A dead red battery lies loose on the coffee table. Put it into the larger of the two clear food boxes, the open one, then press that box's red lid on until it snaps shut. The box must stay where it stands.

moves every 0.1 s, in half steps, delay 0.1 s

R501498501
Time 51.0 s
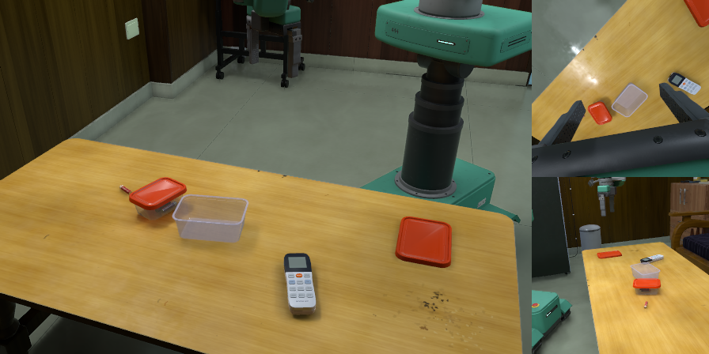C530 R506590520500600500566500425110e544491554

R501500501
R501510501e500514500
R500522500e500526500
R501536501
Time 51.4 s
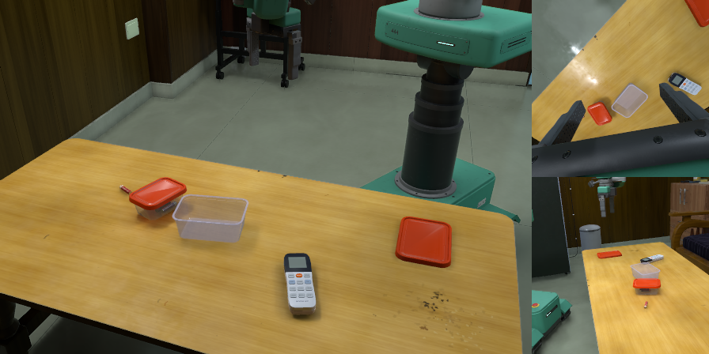C530 R506593520500600500566500425110e544494554

R500540503
hold
R500504500
hold
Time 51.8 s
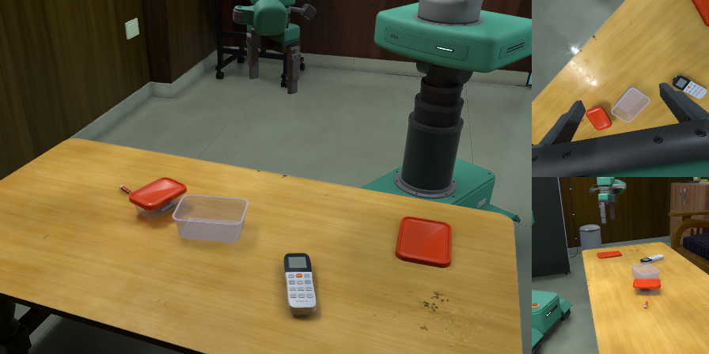C530 R506598520501600500566500425110e543497553

hold
hold
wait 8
R501498501
R501506501e500510500
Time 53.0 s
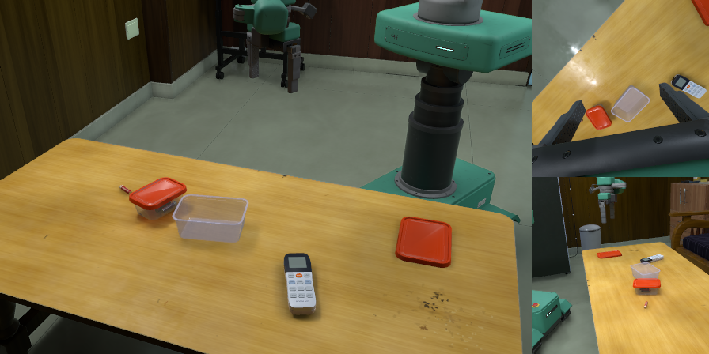C530 R506598520501600500566500425110e543497553

R500518500e499520501
R500532500
Re499532501
Re497526509
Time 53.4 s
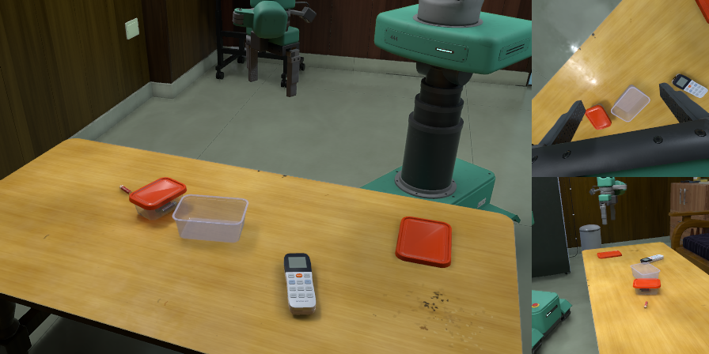C530 R506602520500600501566501425110e543501551

Re496512513
Re497508511
Re497508511
Re497508511
Re497508511
Re497508511
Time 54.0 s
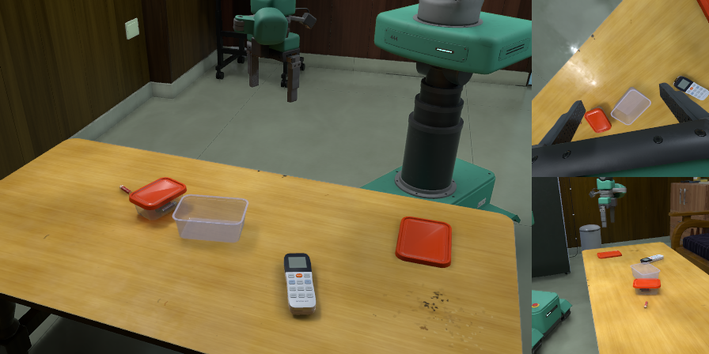C530 R506603520500600500566500425110e543501552

Re497508511
Re497508511
Re497508511
Re497508511
Re497508511
Re497508511
Re497508511
Re497508511
Re497508511
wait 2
R479510508496500504497
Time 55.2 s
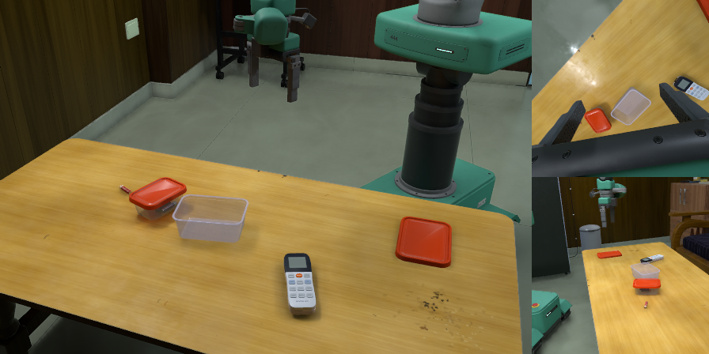C530 R506603520500600500566500425110e543501552

R454524514490500510491
R428540520485498516500
R413546522481498520493
R402552528479498522500
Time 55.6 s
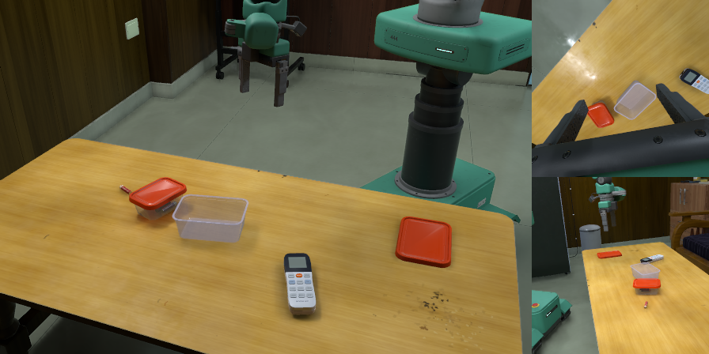C530 R496609523493600493567500426095e536507557

R399554528478498523495
R398554530479498525500
R400552530478498526494
R400552530477498525500
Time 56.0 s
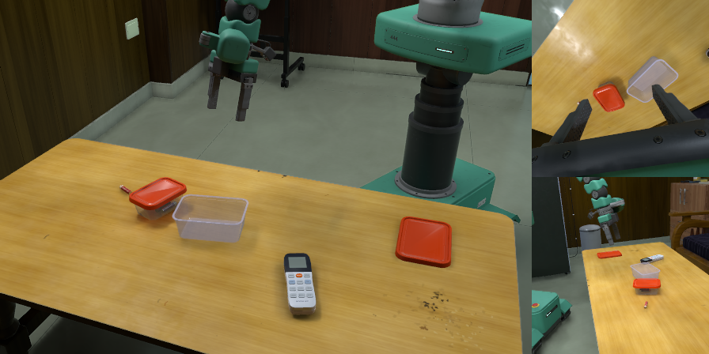C530 R475621528478595479568499427084e525518567

R399552531477500525494
R399550531479500525500
R402554531479500525494
R400552533481500526500
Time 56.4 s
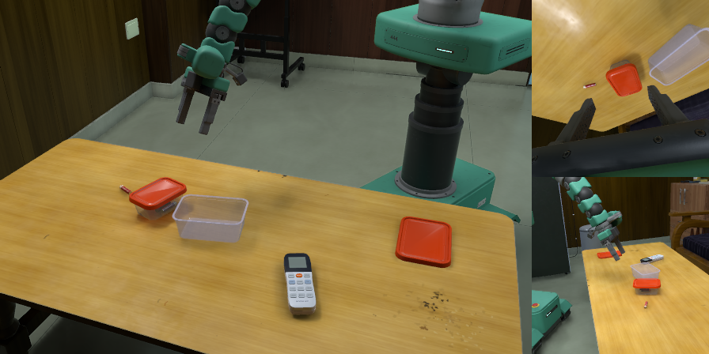C530 R455632534465587464569498428072e516536577

R403552535482500525494e482616525
R407550528482498525500e478616520
R416556519482498522500e475618523
R432566510486500517500
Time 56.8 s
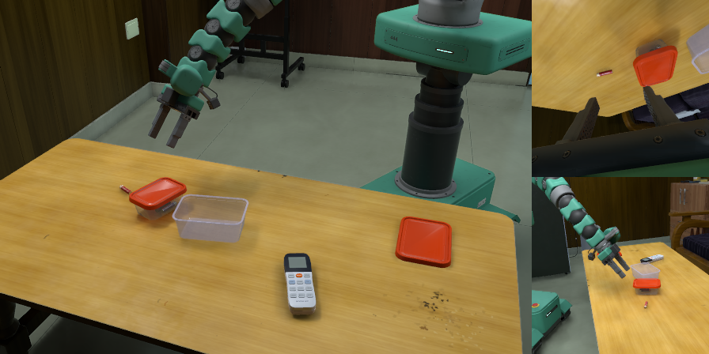C530 R436644539454575453570499429066e511559582

R448574503490500513500e475612523
R466566495493500510500e479594522
R477550495495500506500e489576517
R493536490e499556504
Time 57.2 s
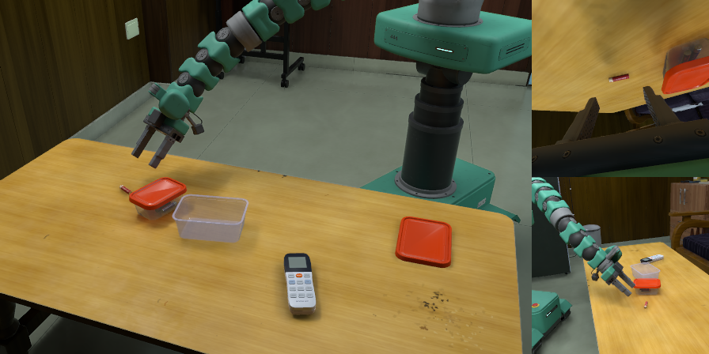C530 R426658540449569449570500429066e507579586

hold
hold
R499496501
hold
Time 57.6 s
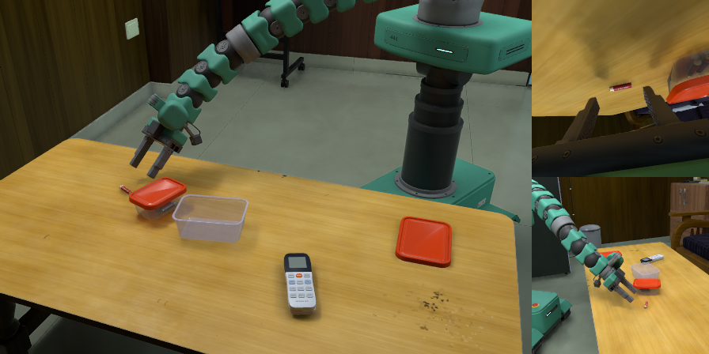C530 R425661540448569449570500429066e507581586

hold
hold
R499494501
hold
hold
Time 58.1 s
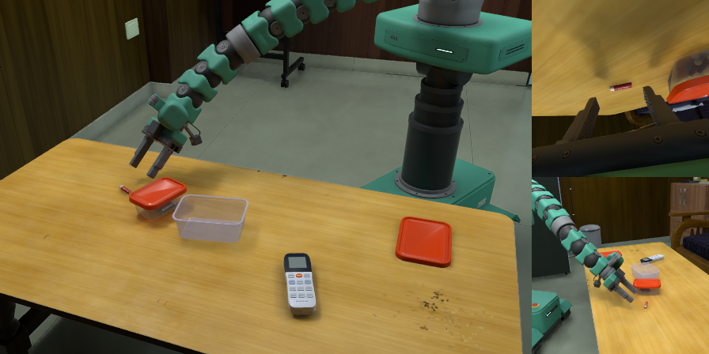C530 R425661540448568449570500429066e507581586

hold
hold
hold
Re499498501
R500494500e499496499
